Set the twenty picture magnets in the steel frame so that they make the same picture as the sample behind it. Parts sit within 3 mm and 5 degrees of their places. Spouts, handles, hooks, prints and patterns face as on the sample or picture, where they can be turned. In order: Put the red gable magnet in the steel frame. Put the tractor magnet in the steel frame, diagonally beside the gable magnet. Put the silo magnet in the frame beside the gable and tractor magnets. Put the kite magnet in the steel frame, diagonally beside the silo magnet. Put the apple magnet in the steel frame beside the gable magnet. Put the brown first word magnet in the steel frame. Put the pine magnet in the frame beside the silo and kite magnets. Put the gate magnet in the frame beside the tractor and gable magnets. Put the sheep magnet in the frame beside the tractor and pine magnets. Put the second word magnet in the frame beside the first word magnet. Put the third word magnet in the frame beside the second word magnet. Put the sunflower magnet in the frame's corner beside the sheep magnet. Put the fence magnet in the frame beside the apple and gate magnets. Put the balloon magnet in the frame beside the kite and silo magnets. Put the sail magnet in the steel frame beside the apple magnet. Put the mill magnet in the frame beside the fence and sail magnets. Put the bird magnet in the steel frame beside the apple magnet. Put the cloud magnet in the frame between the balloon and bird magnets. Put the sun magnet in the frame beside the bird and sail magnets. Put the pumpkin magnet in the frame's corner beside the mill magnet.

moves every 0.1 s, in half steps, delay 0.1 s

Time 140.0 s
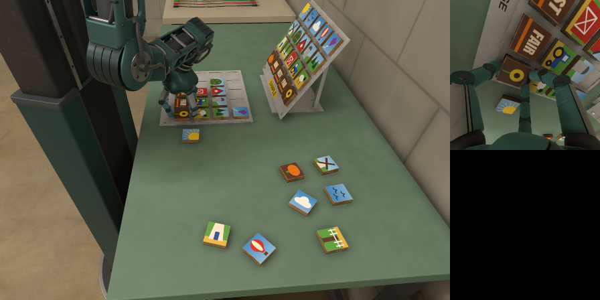C544 R476630432512599509599487507044t500445653i515509652m484509652e458559370

Rt500494500
Rt500495500
Rt500494499
R500500500t500494499
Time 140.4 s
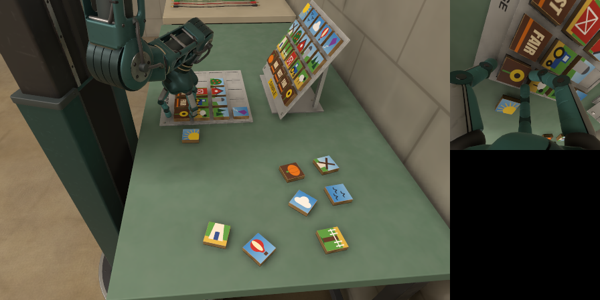C544 R476630432513599508599487507049t500437653i515508652m484509652e458559370

Rt500497500
Rt500500501
hold
R500498500
R502490499502500499500
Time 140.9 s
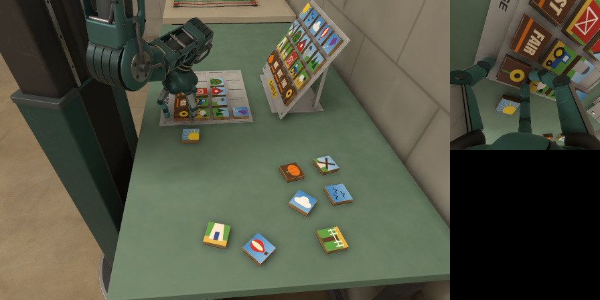C544 R476630432513599508599487507051t500434653i515508652m484509652e458559370

R506482498506500498500
R508472498512498498500
R511466495513498496500
R527468485513496494500
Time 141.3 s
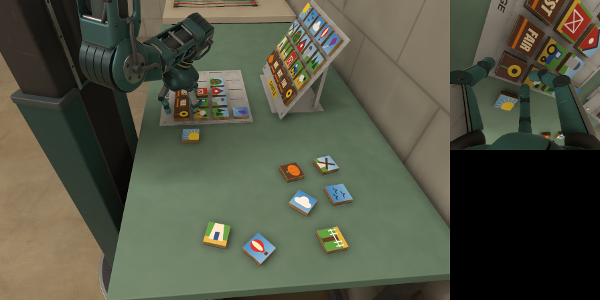C544 R478624431514598516599485507051t500435653i515508652m484509652e454558367

R545474476512492490500t500501500
R568482462506488486500
R585490449502486480500
R591496436497486478500
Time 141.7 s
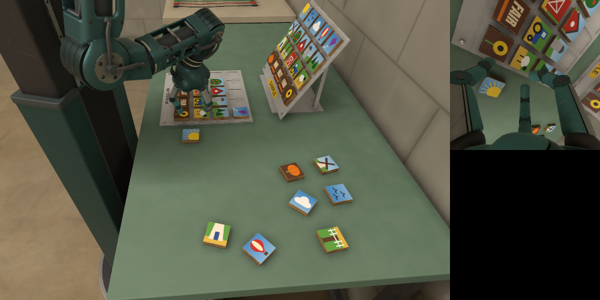C544 R490620425520595523596476513050t500435653i515508652m484509652e448557368

R589498428490484476500
R586496421483482474500
R581496416478482475500
R577498411471478482500
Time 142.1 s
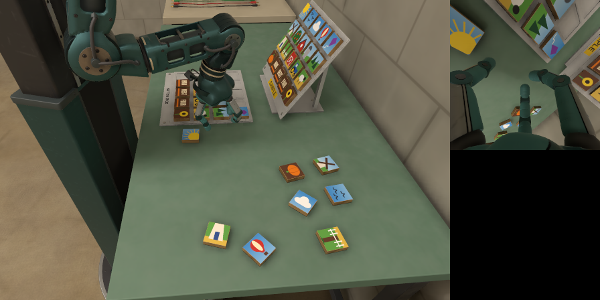C544 R511619407535592519587460530050t500435653i515508652m484509652e444558379

R574498408467476487500
R572500407465470494500
R568502403463466503500
R566504402466460513500
